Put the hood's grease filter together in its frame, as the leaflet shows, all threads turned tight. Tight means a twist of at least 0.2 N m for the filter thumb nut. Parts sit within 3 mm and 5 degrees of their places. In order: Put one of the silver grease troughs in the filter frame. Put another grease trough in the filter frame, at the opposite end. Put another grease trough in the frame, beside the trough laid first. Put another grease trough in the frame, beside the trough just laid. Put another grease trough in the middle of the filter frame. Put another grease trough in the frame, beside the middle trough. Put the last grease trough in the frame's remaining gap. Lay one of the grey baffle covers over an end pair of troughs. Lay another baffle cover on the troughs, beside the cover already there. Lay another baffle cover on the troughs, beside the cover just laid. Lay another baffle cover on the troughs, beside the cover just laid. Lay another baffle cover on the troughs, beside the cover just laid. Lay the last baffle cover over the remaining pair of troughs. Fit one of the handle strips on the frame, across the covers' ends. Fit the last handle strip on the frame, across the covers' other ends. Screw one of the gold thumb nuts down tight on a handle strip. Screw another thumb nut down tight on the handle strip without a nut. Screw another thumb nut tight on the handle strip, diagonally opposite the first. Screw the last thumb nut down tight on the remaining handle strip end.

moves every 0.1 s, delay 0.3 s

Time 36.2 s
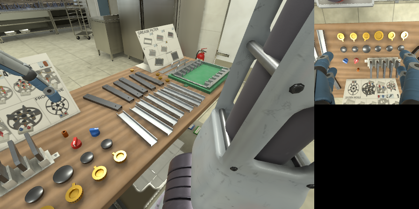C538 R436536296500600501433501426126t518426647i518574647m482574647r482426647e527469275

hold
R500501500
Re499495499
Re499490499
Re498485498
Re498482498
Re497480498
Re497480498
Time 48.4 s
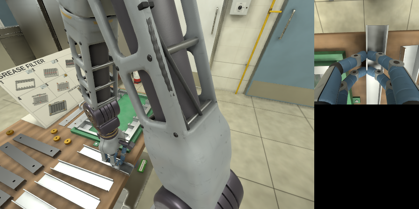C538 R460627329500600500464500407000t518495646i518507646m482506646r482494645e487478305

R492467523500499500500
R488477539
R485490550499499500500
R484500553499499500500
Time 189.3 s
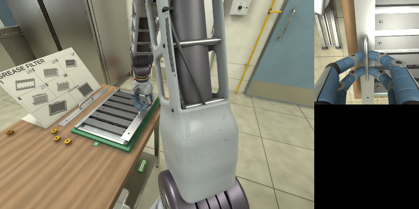C538 R483609388498600500406498535004t519490646i518510646m482510646r482490646e503481324

hold
R500495500
R499489498
R491485492
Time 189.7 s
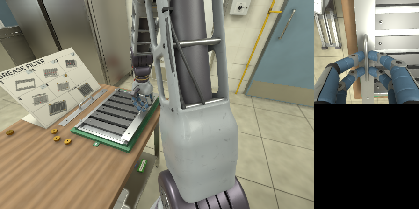C538 R483610389498600500406498535004t519490646i518510646m482510646r482490646e503481324

R482486483500499499500
R472491474
R468495470499499499500
R472498474499499499500
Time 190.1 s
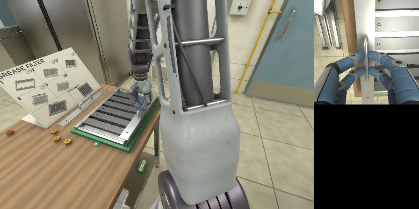C538 R481606386498600500406498535004t519490646i518510646m482510646r482490646e504480321

R480499481
R490499490500499500500
R496498497
hold
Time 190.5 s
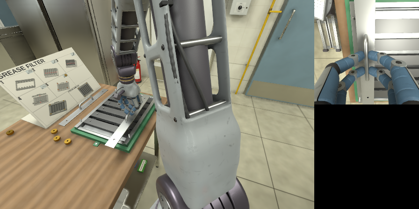C538 R469605376500600500406500534004t519490646i518510646m482510646r482490646e500478315

R500498500
hold
R503499503500501501500
R509499508500502502500
R516499514500502502500
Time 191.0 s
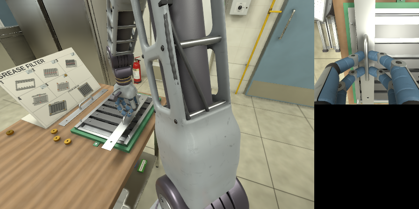C538 R467604374500600500406500533004t519490646i518510646m482510646r482490646e499477313

R521499519
R522500521
R522501520
R519502517
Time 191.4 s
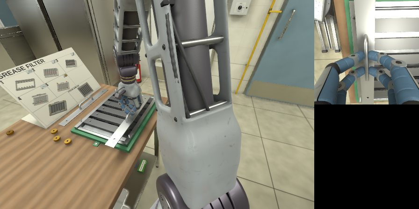C538 R472605378498600500406498535004t519490646i518510646m482510646r482490646e500478315

R515503514
R511503510
R507504506
R504503503
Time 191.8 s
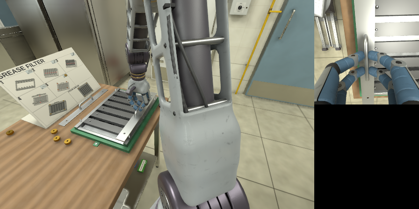C538 R480606386498600500406498535004t519490646i518510646m482510646r482490646e503479320

R501503501
R500502500
R500503500
R500503500
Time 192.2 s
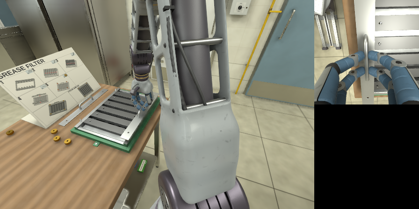C538 R483608388498600500406498535004t519490646i518510646m482510646r482490646e504481323

R500503500
hold
R500501500
hold
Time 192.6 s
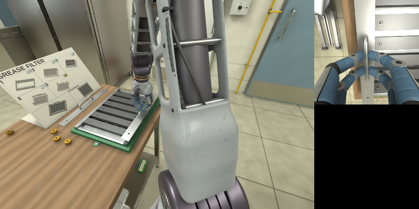C538 R483609388498600500406498535004t519490646i518510646m482510646r482490646e503481324

hold
R500494500
R499488498t500519490m500473485r500527485
R491484492
R482486484500500499500
R472491475500499499500
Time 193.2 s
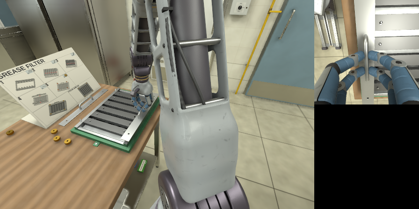C538 R483609388498600500406498535004t519490646i518510646m482510646r482490646e503481324

R468496470500498499500
R472498474
R481499482500499499500
R490498491
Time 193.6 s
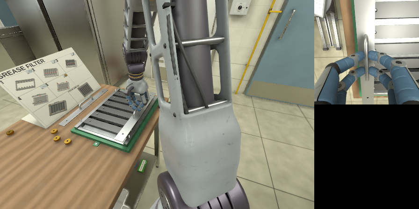C538 R476604382499600500406499535004t519490646i518510646m482510646r482490646e502478317

hold
hold
R500499500
hold
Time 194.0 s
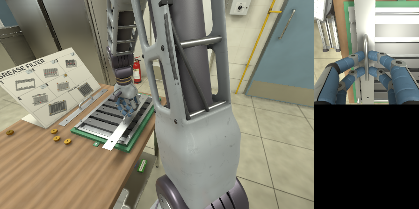C538 R467604374501600500406500533004t519490646i518510646m482510646r482490646e499477313

R503499503500501501500
R509499508500502502500
R516500515500502502500
R521500520
R523500522
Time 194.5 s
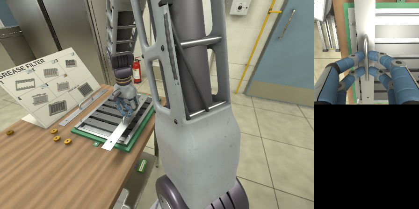C538 R468604374500600500406500533004t519490646i518510646m482510646r482490646e499477313

R523501521
R520503518
R516503514
R511503510
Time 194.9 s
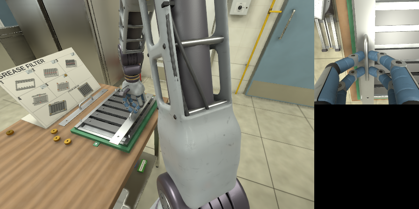C538 R475605382498600500406498535004t519490646i518510646m482510646r482490646e502478317

R506503506
R503503503
R502503501
R501503501
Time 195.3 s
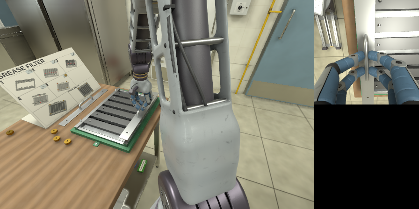C538 R482607388498600500406498535004t519490646i518510646m482510646r482490646e504480322

R500503500
R500502500
R500503499
R500502500
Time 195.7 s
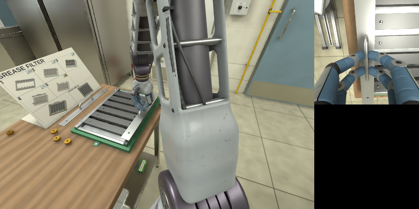C538 R483609389498600500406498535004t519490646i518510646m482510646r482490646e504481323

hold
hold
R500495500
R499489498
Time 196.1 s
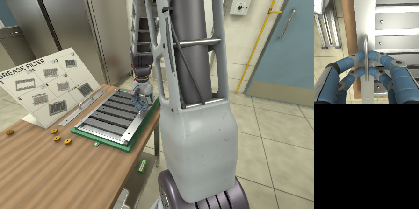C538 R483610389498600500406498535004t519490646i518510646m482510646r482490646e503481324

R491485491
R481486483
R472491474500499499500
R468496470
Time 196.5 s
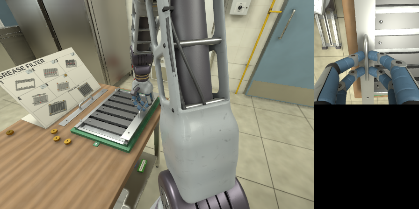C538 R483608388498600500406498535004t519490646i518510646m482510646r482490646e504481323

R472498473499499499500
R480499481499499499500
R490498490
hold
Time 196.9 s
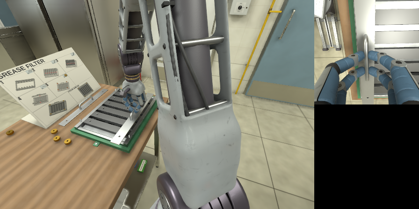C538 R473605379499600500406499534004t519490646i518510646m482510646r482490646e501478316

hold
R500499500
hold
R503499503500500501500
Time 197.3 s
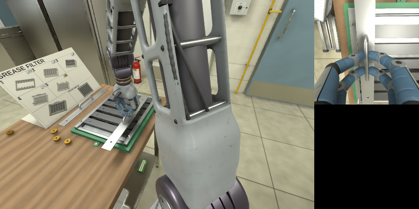C538 R467604374500600500406501533004t519490646i518510646m482510646r482490646e499477313

R509499508500501502500
R516499515500502502500
R521499520
R523500521
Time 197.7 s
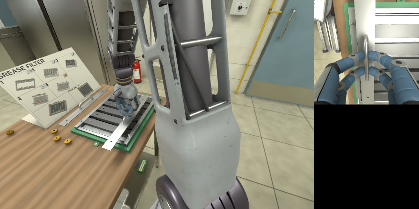C538 R468605375499600500406500533004t519490646i518510646m482510646r482490646e499477314

R523502520
R519503518
R515503515
R511503510
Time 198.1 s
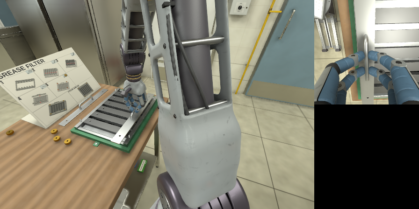C538 R477605382498600499406498535004t519490646i518510646m482510646r482490646e502478317

R507503506
R504503503
R501503501501500500500
R500503500
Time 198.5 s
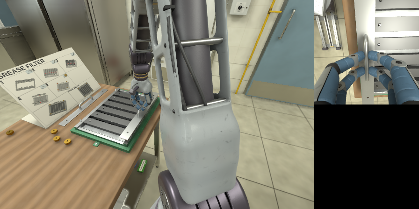C538 R482607388498600499406498535004t519490646i518510646m482510646r482490646e504480322

R500502500
R500502500
R500503500
hold
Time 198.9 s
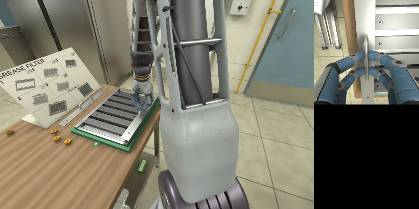C538 R483609388498600500406498535004t519490646i518510646m482510646r482490646e504481323

R500502499
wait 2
R500495500
R499489498
R491485492
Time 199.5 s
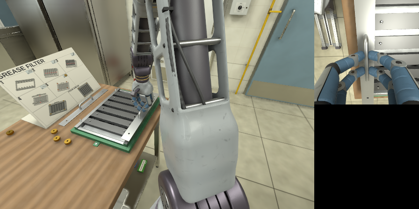C538 R483610388498600500406498535004t519490646i518510646m482510646r482490646e503481324

R481486483500499499500
R472491475
R468495470500499499500
R472498474500499499500
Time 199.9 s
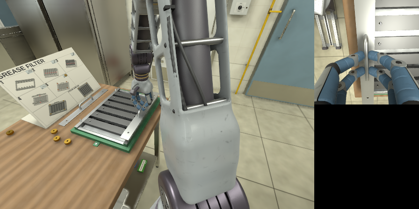C538 R482606387498600500406498535004t519490646i518510646m482510646r482490646e504480321

R479498481
R489498491499499500500
hold
R500499500
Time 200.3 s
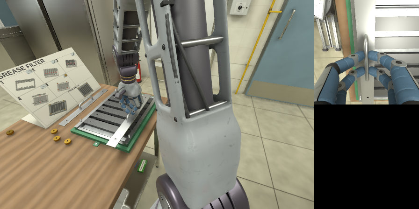C538 R470604377500600500406500534004t519490646i518510646m482510646r482490646e500478314

hold
hold
R506499506500502501500
R513499512500503502500
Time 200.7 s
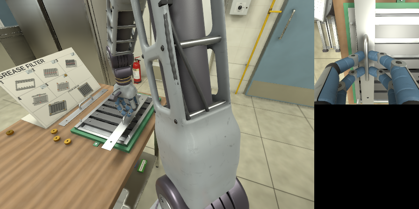C538 R467604374500600500406500533004t519490646i518510646m482510646r482490646e499477313

R519500518
R522500520
R523501521
R522501519
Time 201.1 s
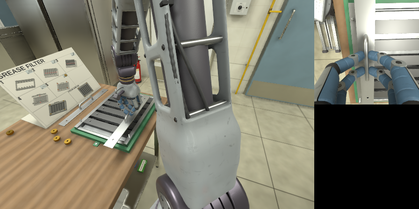C538 R471605377498600500406499535004t519490646i518510646m482510646r482490646e500478315

R517503516501500500500
R513503512
R508503508
R505503505
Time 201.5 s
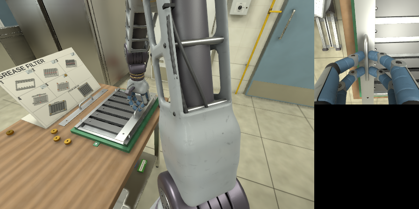C538 R479606385498600499406498535004t519490646i518510646m482510646r482490646e503479319

R502503502
R501503501
R500503500
R500503500
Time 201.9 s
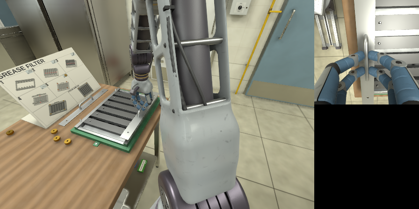C538 R483608388498600500406498535004t519490646i518510646m482510646r482490646e504480322

R500503499
R500502499
hold
hold
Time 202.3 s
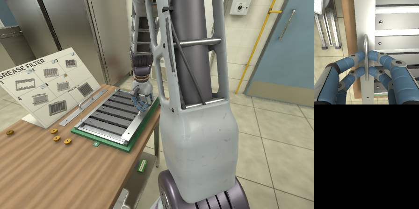C538 R483609388498600500406498535004t519490646i518510646m482510646r482490646e503481324

R500495500
R498489498
R491485492
R482485483500499500500
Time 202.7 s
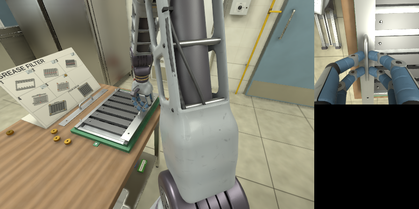C538 R483609388498600500406498535004t518490646i518510646m482510646r482490646e503481324

R473490475500499499500
R469495470500499499500
R472499474499499499500
R480499481499499499500
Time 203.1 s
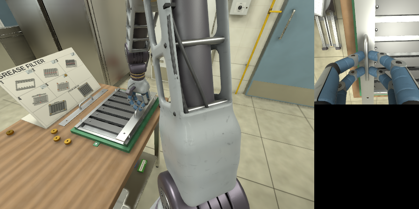C538 R478605384498600500406498535004t519490646i518510646m482510646r482490646e503479319

R490499491
R497498496
hold
hold
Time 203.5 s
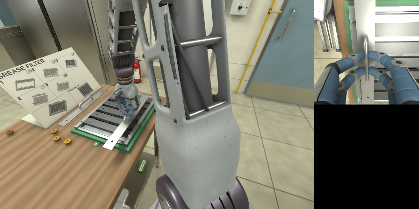C538 R468605374500600500406501533004t519490646i518510646m482510646r482490646e499477314

R506498506500501502500
R512498512500502502500
R519499518
R522500520
R523501520
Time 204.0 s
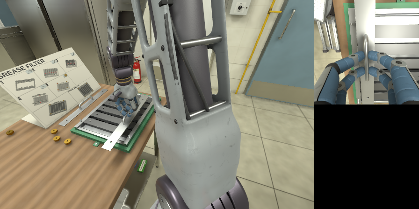C538 R468604375499600500406500534004t519490646i518510646m482510646r482490646e499477314

R521502519
R517503516
R513503512501500500500
R509503507
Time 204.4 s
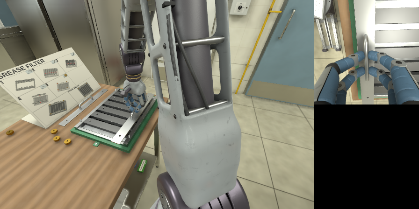C538 R476605382498600500406499535004t519490646i518510646m482510646r482490646e502479318

R505503504
R503503502
R501503501
R500503500
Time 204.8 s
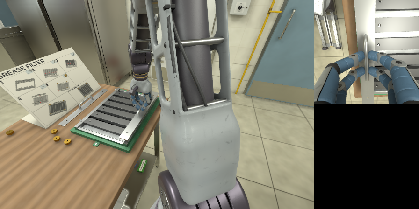C538 R482607387498600500406498535004t519490646i518510646m482510646r482490646e504480321

R500503500
R500502500
R500502500
hold
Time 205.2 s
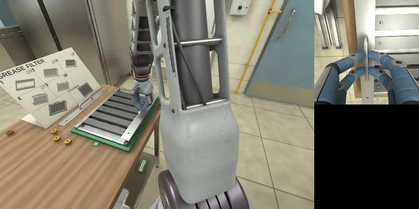C538 R483609388498600500406498535004t519490646i518510646m482510646r482490646e504481323

hold
hold
R500502500
R500504500
